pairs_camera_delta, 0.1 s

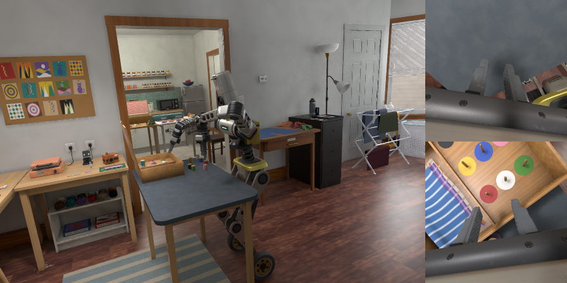R -331 70 2015, -38 90 21, 4 -21 98, 48. L -54 71 1596, 7 97 22, 36 -23 91, 26. Base. Camera 1416, -7 -97 -21

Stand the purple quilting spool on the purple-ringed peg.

R: position x=+36 y=-1 z=+0 rotation rx=-0.4 ry=-4.9 rz=-1.1 | L: position x=+0 y=+0 z=+0 | base forward=+0 left=+0 turn_left=+0.0
